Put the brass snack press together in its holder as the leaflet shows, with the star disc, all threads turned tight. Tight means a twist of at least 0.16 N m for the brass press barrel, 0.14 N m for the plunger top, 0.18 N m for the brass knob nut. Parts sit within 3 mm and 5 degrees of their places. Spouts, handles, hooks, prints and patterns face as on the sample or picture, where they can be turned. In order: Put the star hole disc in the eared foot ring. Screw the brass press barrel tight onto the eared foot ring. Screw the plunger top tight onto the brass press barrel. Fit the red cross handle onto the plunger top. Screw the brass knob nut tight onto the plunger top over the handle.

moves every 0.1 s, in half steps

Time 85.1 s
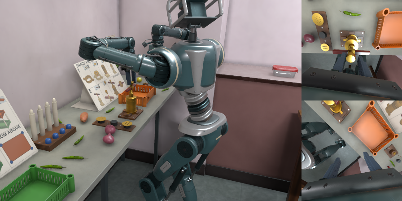C521 R511603653500600499435501576071e561561707 L475614611510599496542500591037e435556548

L499500502499382502500
L499498502499382504500
L497500501497380503500e507478487
L497500501495380502500
L497500501497382503500
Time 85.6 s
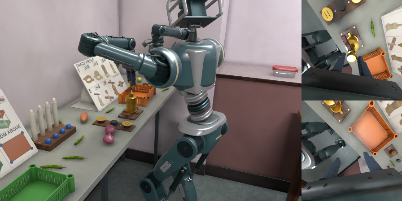C521 R511602653500600500435500576071e561561707 L475614612506600504440500580037e436550544

L498500499497380501500e511472498
L498500499496380501500
L498500499494380500500
L498500499494380498500e511472510
L499500497496380499500
